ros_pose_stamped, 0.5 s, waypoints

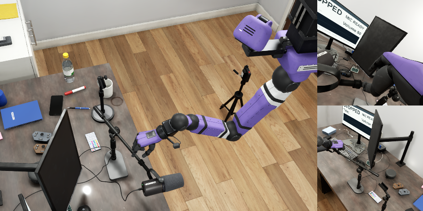R 615 81 1085, 35 14 -93, 93 3 36, 17, tips 15 22 122, 15 73 123, 7 36 87, -9 32 78, -18 32 70. Base. Camera 777 885 2415, -17 -62 -77, -98 18 7
pose: {position: {x: 0.6154, y: 0.0810, z: 1.0846}, orientation: {x: 0.672, y: 0.714, z: 0.176, w: 0.081}}
gripper: {position: 0.0171}
thumb: {thumb_x: 0.0150, thumb_y: 0.0222, thumb_z: 0.1219}
index: {index_x: 0.0154, index_y: 0.0725, index_z: 0.1230}
middle: {middle_x: 0.0065, middle_y: 0.0361, middle_z: 0.0868}
ring: {ring_x: -0.0091, ring_y: 0.0317, ring_z: 0.0784}
little: {little_x: -0.0183, little_y: 0.0321, little_z: 0.0698}
base: {forward: 0.0000, left: 0.0000, turn_left: 0.000}

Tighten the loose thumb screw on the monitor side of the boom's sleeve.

pose: {position: {x: 0.6898, y: -0.0271, z: 1.0910}, orientation: {x: 0.855, y: 0.495, z: 0.153, w: -0.022}}
gripper: {position: 0.0164}
thumb: {thumb_x: 0.0151, thumb_y: 0.0220, thumb_z: 0.1215}
index: {index_x: 0.0152, index_y: 0.0728, index_z: 0.1229}
middle: {middle_x: 0.0066, middle_y: 0.0363, middle_z: 0.0871}
ring: {ring_x: -0.0091, ring_y: 0.0313, ring_z: 0.0770}
little: {little_x: -0.0180, little_y: 0.0323, little_z: 0.0700}
base: {forward: 0.0000, left: -0.0003, turn_left: 0.000}
